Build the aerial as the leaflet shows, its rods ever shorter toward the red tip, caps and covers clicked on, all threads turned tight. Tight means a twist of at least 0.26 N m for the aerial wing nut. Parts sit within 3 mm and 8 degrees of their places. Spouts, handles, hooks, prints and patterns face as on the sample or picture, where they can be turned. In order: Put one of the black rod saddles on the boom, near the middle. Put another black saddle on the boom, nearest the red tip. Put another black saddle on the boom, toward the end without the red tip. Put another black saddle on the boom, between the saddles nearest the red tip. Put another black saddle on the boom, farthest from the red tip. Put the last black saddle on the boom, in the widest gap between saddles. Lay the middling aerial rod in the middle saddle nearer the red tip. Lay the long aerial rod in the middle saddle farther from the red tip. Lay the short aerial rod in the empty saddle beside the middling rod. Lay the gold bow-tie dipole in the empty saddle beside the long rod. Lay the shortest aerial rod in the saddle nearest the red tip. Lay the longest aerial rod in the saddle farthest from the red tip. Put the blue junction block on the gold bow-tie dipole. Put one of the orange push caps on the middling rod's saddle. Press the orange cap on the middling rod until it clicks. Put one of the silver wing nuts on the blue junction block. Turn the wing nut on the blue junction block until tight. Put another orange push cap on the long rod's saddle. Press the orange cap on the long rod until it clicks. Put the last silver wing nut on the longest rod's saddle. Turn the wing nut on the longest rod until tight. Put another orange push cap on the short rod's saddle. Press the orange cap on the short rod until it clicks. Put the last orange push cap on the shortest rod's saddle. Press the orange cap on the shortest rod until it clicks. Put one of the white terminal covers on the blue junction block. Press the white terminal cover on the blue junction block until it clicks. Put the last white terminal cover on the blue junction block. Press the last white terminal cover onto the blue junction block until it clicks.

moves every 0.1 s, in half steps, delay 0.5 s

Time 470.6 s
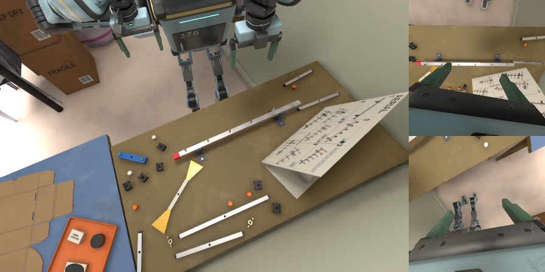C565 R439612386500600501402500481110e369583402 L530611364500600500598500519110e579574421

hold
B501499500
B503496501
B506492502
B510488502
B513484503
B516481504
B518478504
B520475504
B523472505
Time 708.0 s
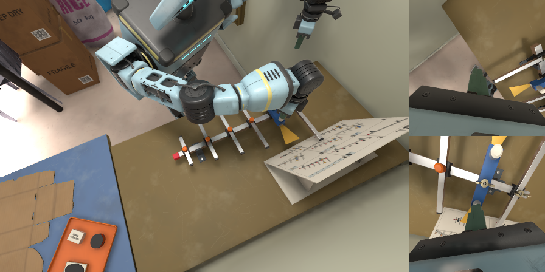C565 R564660341500600501560499580000e489606325 L590648419500600501461501408000e585607494

R500496500
R500492500
R500492500
hold
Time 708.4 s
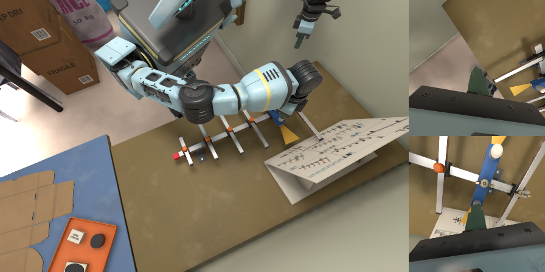C565 R564660341501600501560499580000e489606325 L590648419500600501461501408000e585607494

hold
R499478498 L500500500500500500540
R496454495500500500540 L500500500500500500540
R482440481500500500540 L500500500500500500540
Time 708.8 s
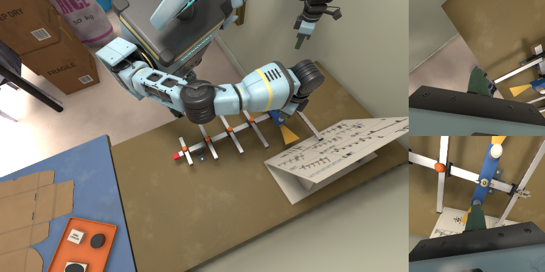C565 R564659340499600501560500580000e489606325 L590648419499600501461501408000e585607494

R467438465500500500540 L500502500500500500540
R458438452500500500540 L499500498500500500540
R451444447501500502540 L500500500500500500540
R449456448501500502526 L500500500500500500540
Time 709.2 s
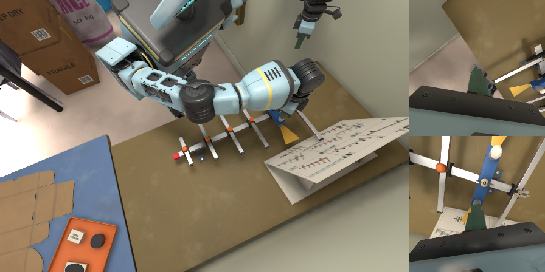C565 R564656340499600501559500580000e489603325 L590648419499600501461501408000e585607494

R455470452 L500500500500500500540
R467490465500500500500e468488475 L500500500500500500532
R479508476
R490510490
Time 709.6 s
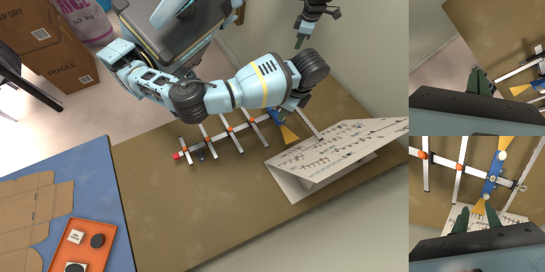C565 R557642332500600501559500580051e481596318 L590648419499600501461501408016e585607494

R498504497
hold
hold
hold
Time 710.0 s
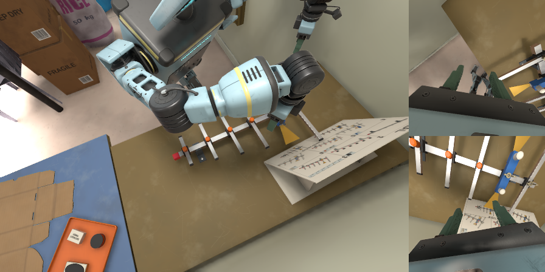C565 R548638323500600501559499580069e473594312 L590648419499600501461501408070e585608494

hold
L499502498
hold
L499500498
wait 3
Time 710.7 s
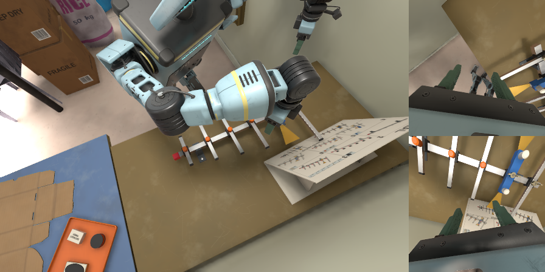C565 R547638322499600501560499580069e472594311 L590648419499600501461501408070e585608494

hold
hold
hold
hold
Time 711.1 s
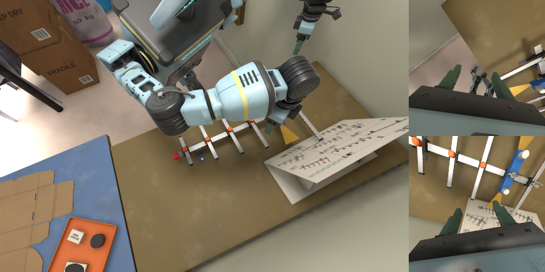C565 R547638322499600501560499580069e472594311 L590648419499600501461501408070e585607494

hold
hold
hold
hold
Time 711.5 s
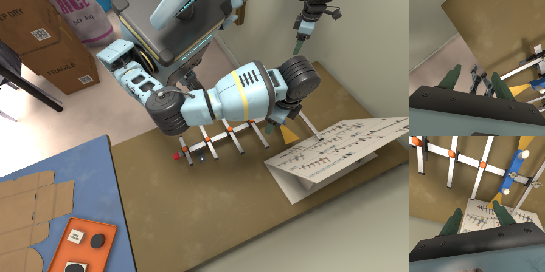C565 R547639322499600501560499580069e472594311 L590648419499600501461501408070e585607494

done
